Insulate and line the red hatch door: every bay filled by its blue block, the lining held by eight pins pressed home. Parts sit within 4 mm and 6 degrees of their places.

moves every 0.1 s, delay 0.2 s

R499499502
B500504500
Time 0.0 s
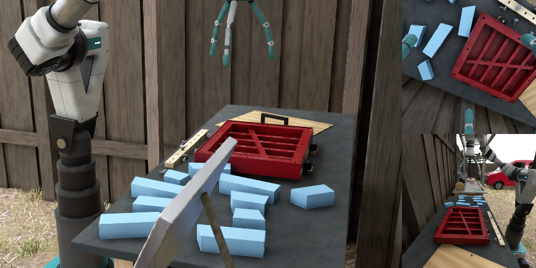C517 R523546571500600500535500594175t500404700i583548700m417548700e455488512

B500515500
R500499503 B499530500
B499543500
B499553500
B499559500
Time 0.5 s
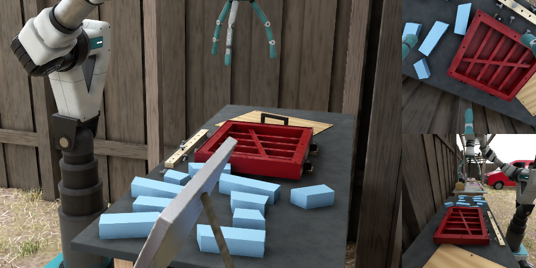C517 R526546580500600501535499594175t500404700i583548700m417548700e459488524

B499561500
B499557500
B499550500
B499540500
B499529501
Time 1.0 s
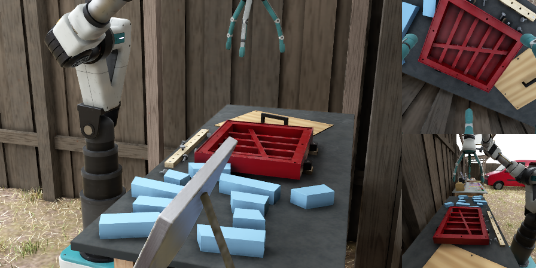C517 R538546613500600500535501594175t500404700i583548700m417548700e469488553

B500515501
hold
hold
hold
hold
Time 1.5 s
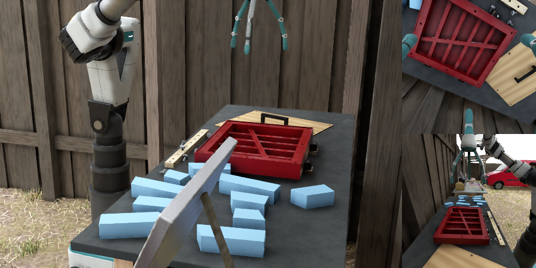C517 R540546619500600500535500594175t500404700i583548700m417548700e471488558

hold
hold
hold
hold
hold
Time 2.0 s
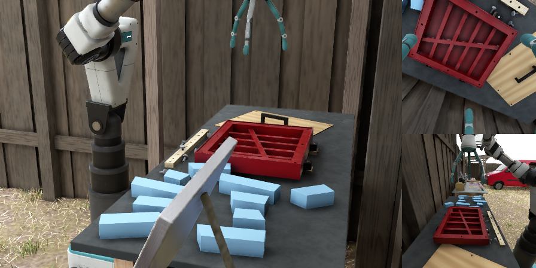C517 R540546619500600500535500594175t500404700i583548700m417548700e472488560

hold
R499502497t500503500i497499500m503499500
R498505493t500509500i492496500m508496500
R498509488t500512500i490494500m510494500
R497511485t500511500i491494500m509494500
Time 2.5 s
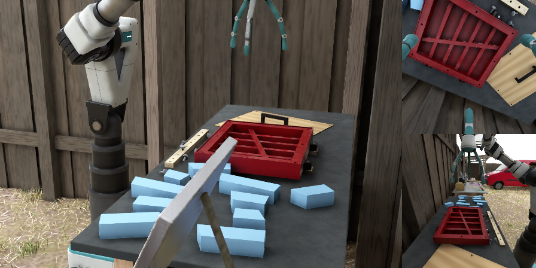C517 R540547618500600500535500594170t500409700i579546700m421546700e471488559

R497514480500501500500t500511500i491494500m509494500
R496517476t500511500i491495500m509495500
R496520472500502500500t500511500i491495500m509495500
R495522469t500511500i490495500m510495500e487512477
R495524466500502500500t500511500i490495500m510495500e486514476
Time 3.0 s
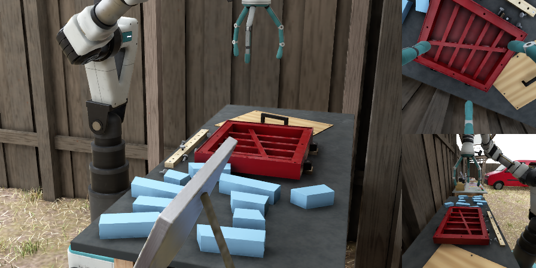C517 R539554608500600501536500593128t500431700i561535700m439535700e468493552

R494525464499502500500t500511500i490494500m510494500
R494526463500503500500t500511500i490494500m510494500
R495527463t500511500i490494500m510494500
R495527463500503500500t500511500i490494500m510494500
R495527463t500501500i499499500m501499500e484518478
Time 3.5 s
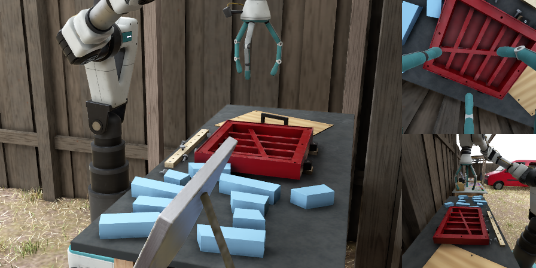C517 R537564594500600501539499592093t500448700i546527700m454527700e462499542

R495527462499503500500t500511498i487492498m513492498
R494527462499503500500t500503500i498499500m502499500
R494527462499503500500t500503500i497498500m503498500
R494527462i502501501m498501501
R495527462500502500500
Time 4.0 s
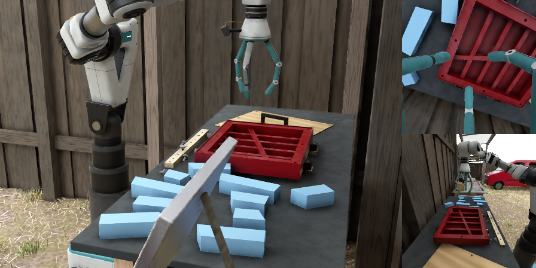C517 R535575579500600500542500591074t500457699i538522699m462522699e456506533

R494527463500503500500e482516484
R495526463
R494526463499503499500
R495527462
R495527462499503500500
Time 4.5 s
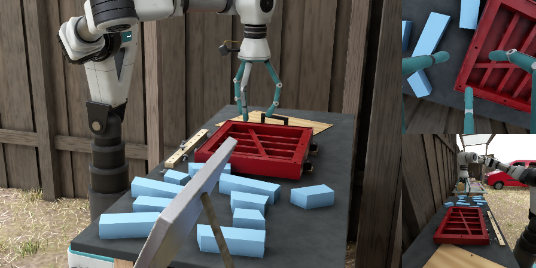C517 R533587561500600500546500589074t500457699i538522700m462522700e449513527

R495527464
R495525467500502500500
R495524470500502500500
R495523473
R496520479e492510495
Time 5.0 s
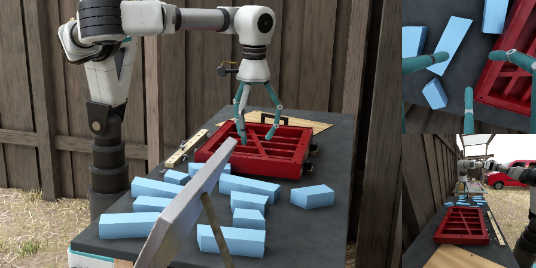C517 R532598547500600501548500588074t500457699i538522700m462522700e444520522

R497517484e493508496
R498514489e495507497
R499512492e499507498
Re499505499
R499504498
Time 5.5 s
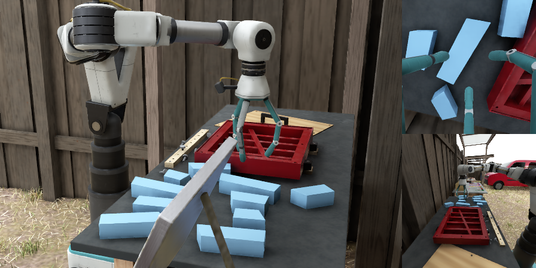C517 R531605541500600501549500587074t500457699i538522700m462522700e442523521

hold
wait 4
R499498503
R499497504
hold
hold
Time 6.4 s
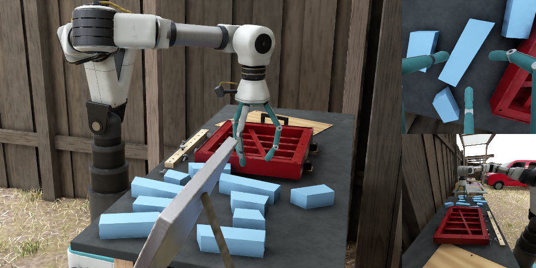C517 R531606540500600500549500587074t500457699i538522700m462522700e442524520

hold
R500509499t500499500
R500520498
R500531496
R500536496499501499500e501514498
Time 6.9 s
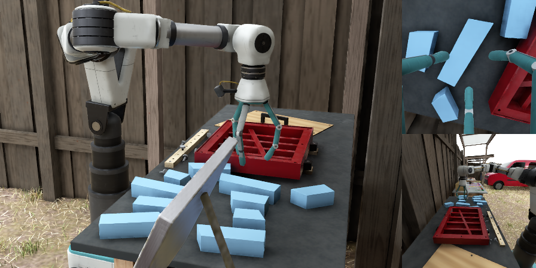C517 R531607541500600500549500587074t500457699i538522700m462522700e442525520

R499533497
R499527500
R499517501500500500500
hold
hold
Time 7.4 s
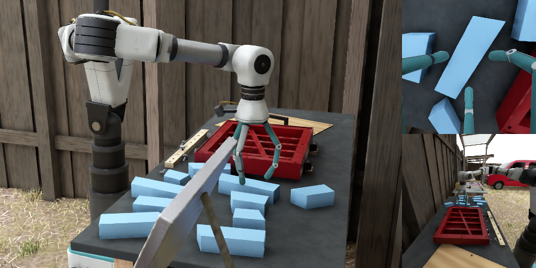C517 R531620539500600500549500587074t500456699i538522700m462522700e443529520

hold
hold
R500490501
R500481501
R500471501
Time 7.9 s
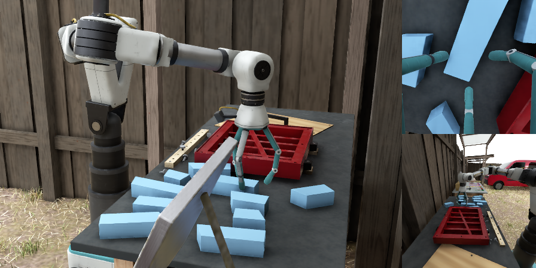C517 R531621539500600500549500587074t500456699i538522700m462522700e443530520

R499468502
hold
R499490501
hold
hold
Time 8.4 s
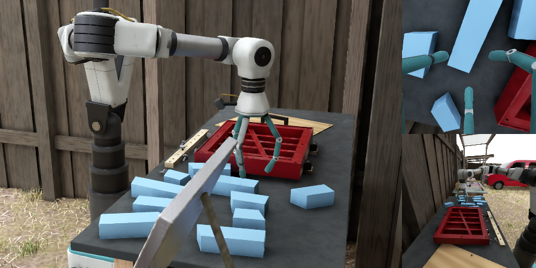C517 R531612539500600500549500587074t500456699i538522700m462522700e442527520

R499499502
hold
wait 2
R499490501
R499483500e498492500
R499478496
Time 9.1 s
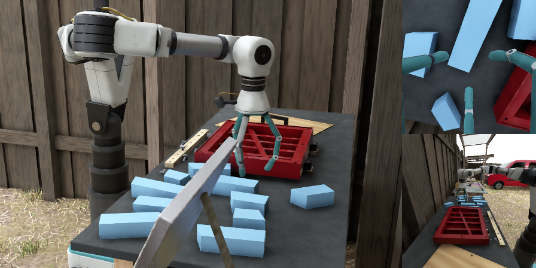C517 R531612539500600500549500587074t500456699i538522700m462522700e442527520

R498479491
R497484483
R496489475500499500500
R495493463500494500500
R494496455500490500500
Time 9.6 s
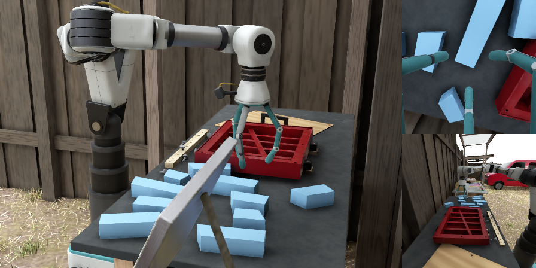C517 R530605534500600500549500587074t500456699i538522700m462522700e440524520

R494499456500488500500e492505496
R494502463500489500500e493504497
R496507475499492500500
R497510484499495499500
R498509492
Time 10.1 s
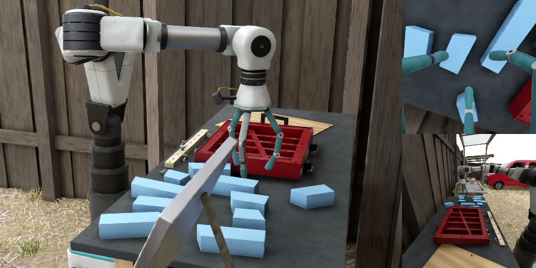C517 R529606518500600501537499593074t500456699i538522700m462522700e436526518

hold
hold
hold
hold
R501507502
R501516501500500501500
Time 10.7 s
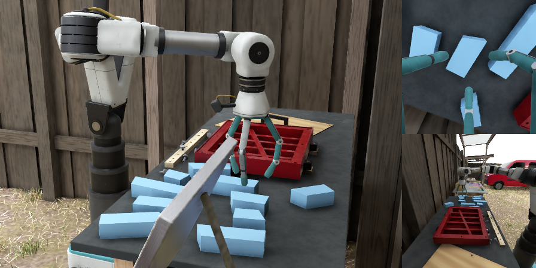C517 R528608516501600500535500594074t500456699i538522700m462522700e436527518

R502526501
R502531501
R501529501
R500524502e505507501
R500515501e504503501
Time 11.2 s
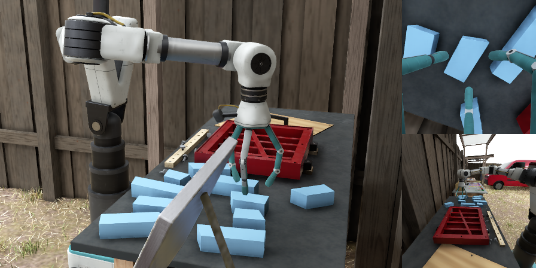C517 R529618516499600500535500594074t500456699i538522700m462522700e438531518

Re501503500
hold
hold
hold
hold
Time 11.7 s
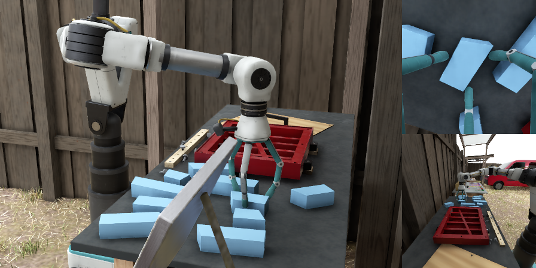C517 R529622516500600500535500594074t500456699i538522700m462522700e438532518

hold
R499499502t500503501i497499500m503499500
Rt500505501i495497500m505497500
Rt500505500
Rt500509498i490494498m510494498
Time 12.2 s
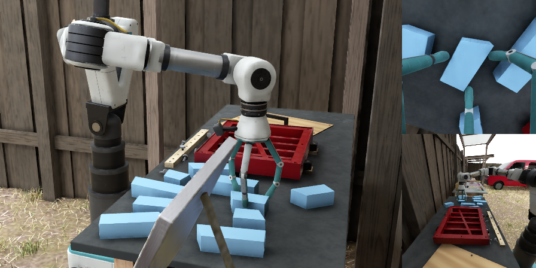C517 R529622516500600500535500594066t500460700i534520700m466520700e438532518

Rt500502500i499500500m501500500
Ri501500500m499500500
R499497501
R499488501
R500477501t500501499
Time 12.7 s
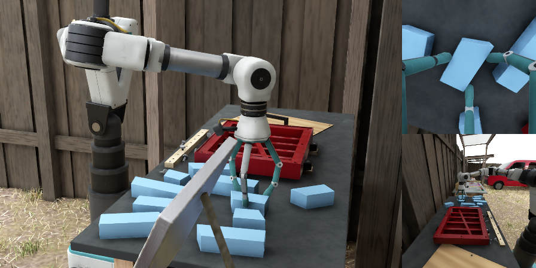C517 R529622516500600500535500594064t500461700i533519700m467520700e438532518

R500462502i501499500
R501453504t500502499m499499500e498484502
R502452509499500500500e502480503
R504457515e505481505
R509468526e511487506
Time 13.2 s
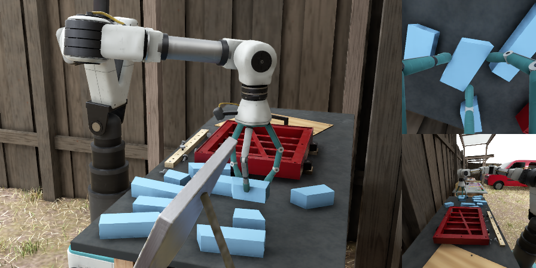C517 R530609516500600500535500594064t500462699i533519700m467519700e437527518

R514479538498499501500e517490508
R520488553t500502500e526493511
R525493567498499501500e536491516
R529497579498499501500e542490521
R532498585497499501500
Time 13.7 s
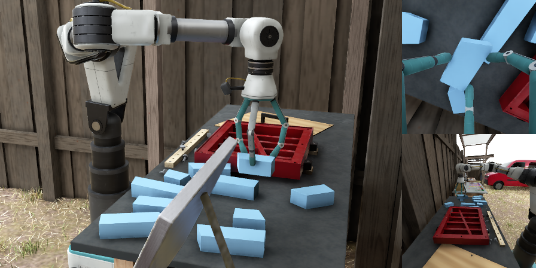C517 R535600532499600498534502594064t500462699i533519700m467519700e445522522

R532498588497499501500m499498499
R532498589497499501500e554494536
R532499589498498501500m499498500e555495541
R532500588498498500500e554495545
R529502579t500503500i501498499e549497544
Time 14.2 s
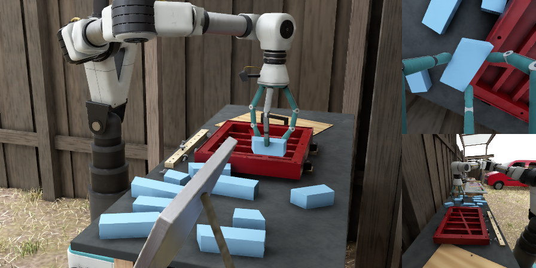C517 R550600569497600493532507594064t500462699i533519700m467519699e466518535

R524505567499499500500e539500540
R517510548
R510514532
R505512517
Ri501499501
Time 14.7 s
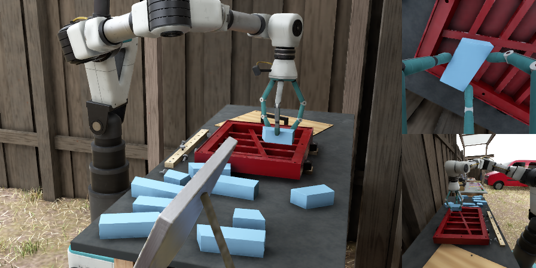C517 R558603591497600492531509595064t500462700i533519699m467519699e481518550

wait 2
Ri501498500
hold
R499501501t500503500
R499503501501499500500
R500507501502498499500
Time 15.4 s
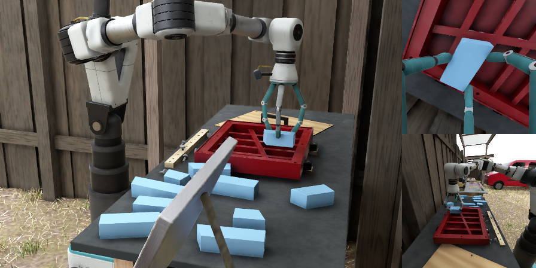C517 R558605592497600492531508595064t500462700i533519700m467519699e482519551

R500510501
R501512501
R503512500500500500500
R503511500
R502510501m500499501
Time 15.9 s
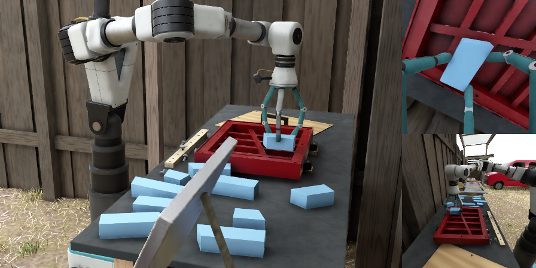C517 R559609592498600494529506595064t500462700i533519700m467519699e482521550

R501508502t500504499
R501505504
R500504503501500499500
R499505502502500499500i500498500
R498508499505500498500m500498499
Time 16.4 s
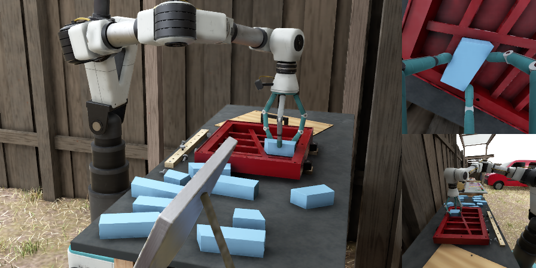C517 R560613593498600494530507595063t500462699i533519700m467519700e483524551

R497513497507500498500m500499499
R497514497507500498500
hold
R498504500
Re499500499
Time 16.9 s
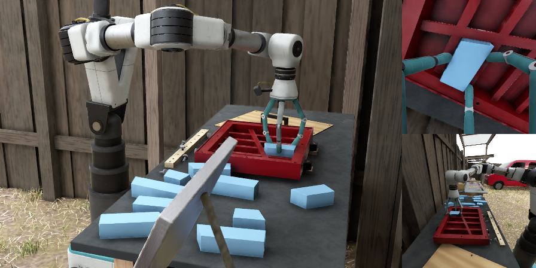C517 R559617592500600501530499595063t500462699i533519700m467519699e480527546

hold
Rt500503500
Rm499498500
Rt500500499i503500500m497499500
Rt500498500i505501500m495500500
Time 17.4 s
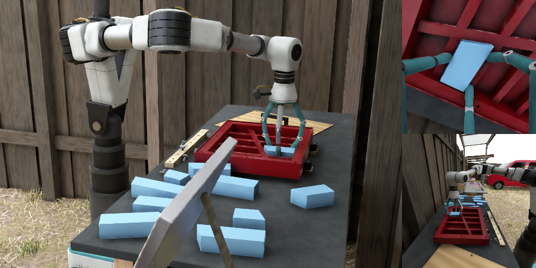C517 R559618592500600502530498595063t500462700i533519700m467519699e480527546

Rt500498500m495501500
Rt500498500
Rt500498500i500501500m497502500
Ri499501500
R500498501
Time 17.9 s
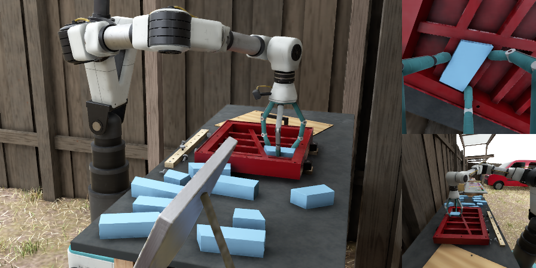C517 R559618592500600502530498595071t500458699i537521700m464520699e480527546

R498492499m497502500
R496486496
R491482491
R485482485m500500501
R478484478499501500500m502499500e477491480
R472486470i500496500e472492476
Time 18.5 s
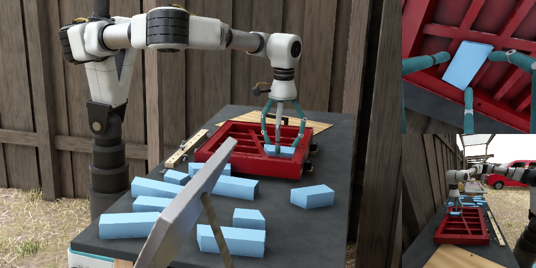C517 R558614590500600502530498595073t500458699i536523700m461522699e477525543

R465490462499502500500e463494470
R458493455500503500500e454497465
R451495446500504501500
R446496441499504501500
R444497439499504501500
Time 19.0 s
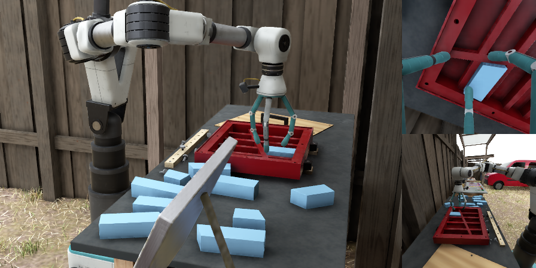C517 R545610576501600501532499595071t500458699i536521700m463521699e461522531

R445498440499504501500
R450501446499503501500e441508475
R458503455e451508482
R469507467e463507487
R479509479
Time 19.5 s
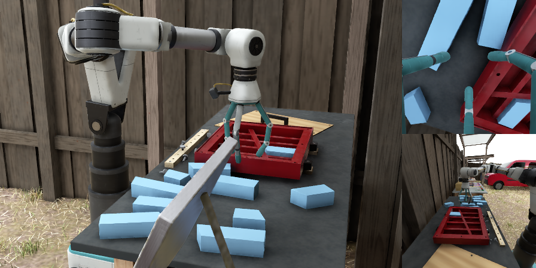C517 R524610551500600501537499593071t500458699i536521700m463521699e437525518

R488507489
hold
hold
hold
hold
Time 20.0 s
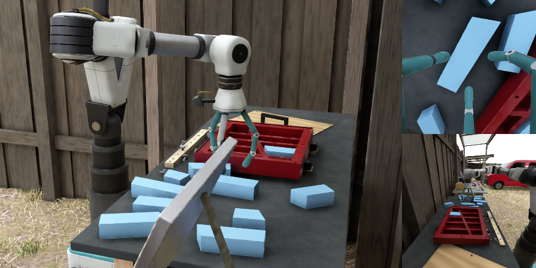C517 R517613544500600500537500593071t500458699i536521700m463521699e430527517

R499509501t500498500i502501500m499501500
R499519501
R499525501
R500524501
R499516501
R500508501
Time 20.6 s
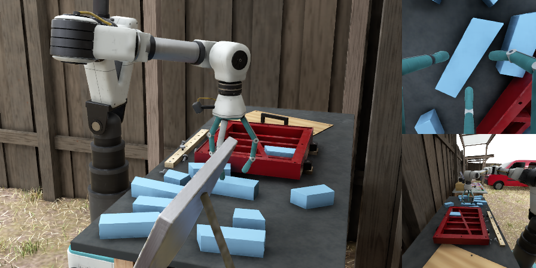C517 R517618544500600500537500593074t500456699i538522700m463522699e431530516

hold
R499500501
hold
hold
hold
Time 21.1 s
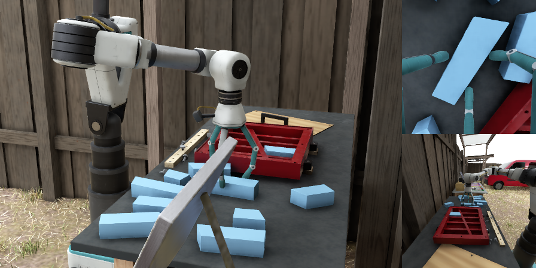C517 R517622543500600500537500593074t500456699i538522700m463522699e431531516

Rt500503500i497499500m502499500
Rt500505500i496497500m504497500
Rt500505500i496497500
Rt500509499i489494498m511494498
Rt500516497i479488495m521488495
Rt500514497i484490496m516490497
R500497501t500511498i491490498m506494499
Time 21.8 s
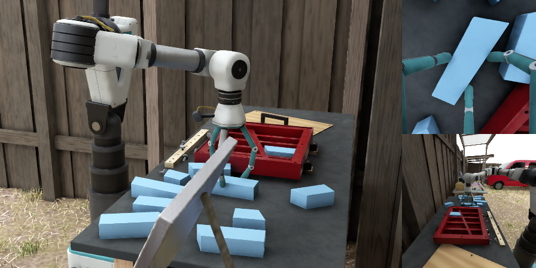C517 R517622544500600500537500593060t500462699i531519699m470518699e431531516

R500489502t500508499i498492500m498496501
R500479503t500506499i501493500m496497500e499491501
R502467506t500505500i502495500m496497501
R503460509t500504500i502496500m496498500
R506459515t500504500i502497500m496499501
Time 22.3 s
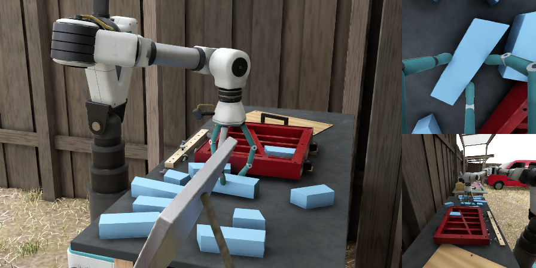C517 R517618544500600500537500593056t500462699i528518699m473517699e431529516

R509462521i502498500
R513468528t500504499m497500500
R516474534t500503500i502499500e523484510
R519482540500499500500
R522488547
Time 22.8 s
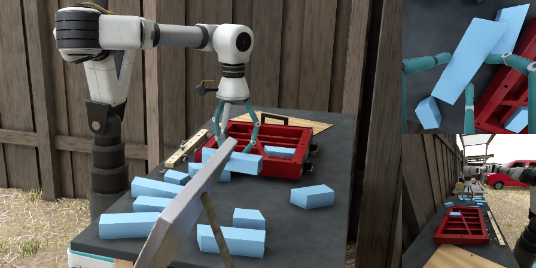C517 R521604551500600500537500593059t500462699i530519699m471518699e436523519

R527493558500498500500
R532496569e553490527
R536498577500498500500e559489534
R538499581500498500500e561490540
R538499582e561493545
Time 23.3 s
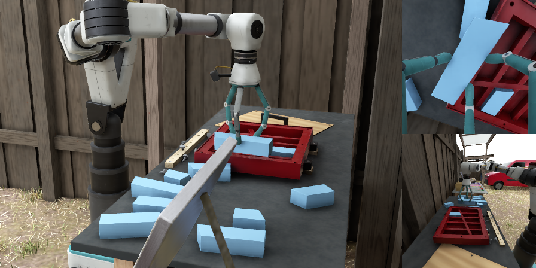C517 R531600572500600500536500593060t500462700i530519699m470518699e455517528

R538499583500498499500t500502499e560496550
R539499583e558500554
R539499583501498499500e554500558
R538499583
R537500581501498500500
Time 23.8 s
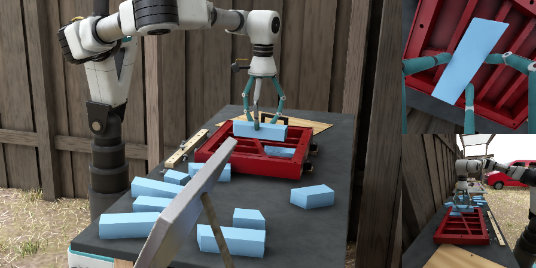C517 R547600604500600499533501594060t500461699i530519699m470518699e480515549

R534503575
R530507566e533510558
R522511549500499499500
R514513533
R507511518
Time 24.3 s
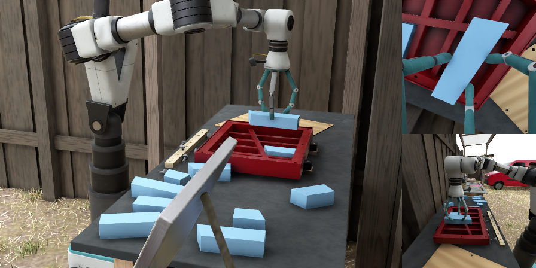C517 R561602634499600500532500595060t500461699i530519699m470518699e496518574

hold
hold
hold
hold
R499501501501499499500
